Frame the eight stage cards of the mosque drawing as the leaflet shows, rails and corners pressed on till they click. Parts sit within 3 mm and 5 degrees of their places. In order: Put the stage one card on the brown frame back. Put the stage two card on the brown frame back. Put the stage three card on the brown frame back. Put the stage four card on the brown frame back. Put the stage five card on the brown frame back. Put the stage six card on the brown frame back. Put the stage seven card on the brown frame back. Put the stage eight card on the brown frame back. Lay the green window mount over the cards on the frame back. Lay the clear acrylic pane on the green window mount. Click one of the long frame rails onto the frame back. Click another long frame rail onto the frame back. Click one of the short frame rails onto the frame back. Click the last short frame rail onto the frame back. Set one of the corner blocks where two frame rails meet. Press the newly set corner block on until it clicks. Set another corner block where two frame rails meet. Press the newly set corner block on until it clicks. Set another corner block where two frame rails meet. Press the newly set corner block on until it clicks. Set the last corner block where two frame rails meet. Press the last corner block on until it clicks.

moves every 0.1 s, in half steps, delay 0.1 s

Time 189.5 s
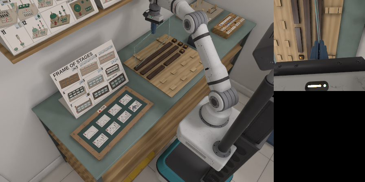C551 R529738558504598483419514557002e572665488

R467488369501452454500
R465490369507452455500
R465492371511452456500
R465492371515452458500
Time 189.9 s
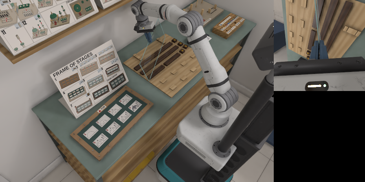C551 R523736532538592491413539530002e562657472

R466494373520452464500
R466496373523450467500
R466498375525448471500
R466500375527446473500
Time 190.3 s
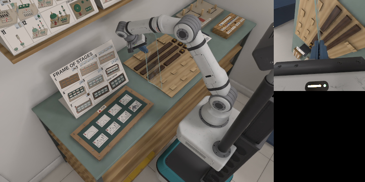C551 R517735507559578521420559507002e555650452

R466502375530444479500
R466506373528442483500
R464510375526438485500
R462514377523432485500
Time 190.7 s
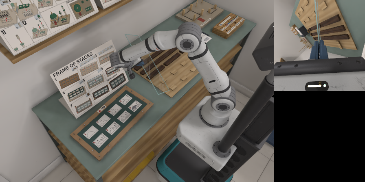C551 R510735482554560559430571491002e553646431

R463518383519428486500
R465522389515426486500
R464524395512428483500
R465526399510428479500
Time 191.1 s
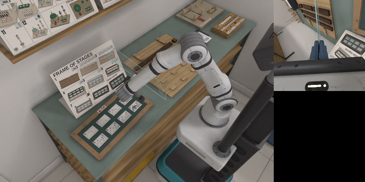C551 R503739458522546586448580471002e554644413

R465528401509428477500
R469530405509428475500
R469530405513430472500
R469530405515430470500
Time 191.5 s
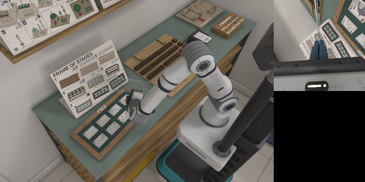C551 R497745438482539590480588457002e557644401

R467532405517432472500
R469534407517436474500
R471532419516448480500
R475528436515462488500
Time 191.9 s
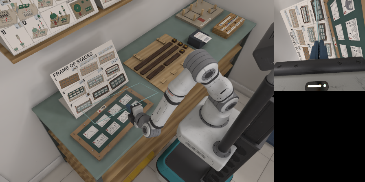C551 R491751419448537577517593467002e558646392

R480534464512478497500
R487542487508492503500
R490552501507498507500
R494554505507500509500
